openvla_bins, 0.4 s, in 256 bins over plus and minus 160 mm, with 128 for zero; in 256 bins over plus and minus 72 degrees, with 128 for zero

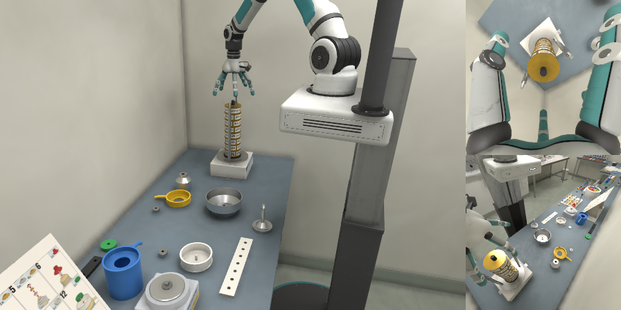R 2 -294 1503, -1 91 41, -97 -10 21, 158, tips 0 -90 147, 111 -36 131, 52 73 147, -53 73 147, -108 -35 133. Base. Camera 749, 1 -91 -41

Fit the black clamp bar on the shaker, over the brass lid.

129 128 130 128 128 128 255 128 128 128 128 128 128 128 128 128 128 128 128 128 128 128 132 143 128
